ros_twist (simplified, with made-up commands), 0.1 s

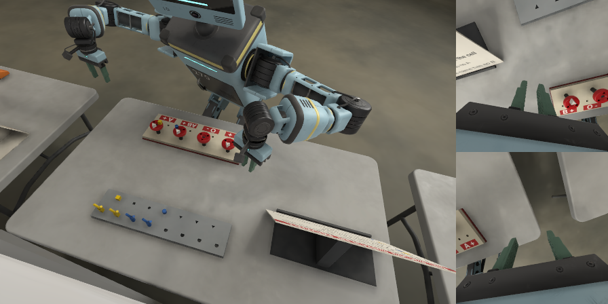R 400 -390 184, 0 -1 -100, 16 -99 1, 59. L 406 385 182, 0 1 -100, -18 -98 -1, 21. Base. Camera 809 545 788, -53 -32 -79, -57 82 6

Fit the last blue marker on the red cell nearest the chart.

right_twist: {linear: {x: 0.000, y: 0.000, z: 0.000}, angular: {x: 0.00, y: 0.00, z: 0.00}}
right_gripper: {position: 0.060}
left_twist: {linear: {x: 0.000, y: 0.000, z: 0.000}, angular: {x: 0.00, y: 0.00, z: 0.00}}
left_gripper: {position: 0.021}
cmd_vel: {linear: {x: 0.008, y: -0.100}, angular: {z: 0.55}}
